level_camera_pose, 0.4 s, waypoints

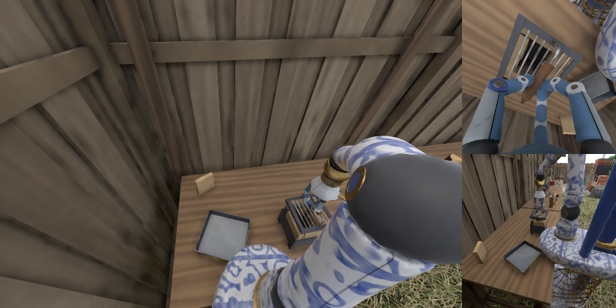R 324 552 315, 0 100 0, -99 0 -17, 10, tips 0 -18 145, 5 10 141, -5 10 141. Base. Camera 813, 0 67 74, 100 0 0
R581638329500600500401500483010t500500500i500500500m500500500 B500500500

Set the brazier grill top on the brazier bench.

R570632343500600501401500485011t500526484i481483483m519483483 B501500501
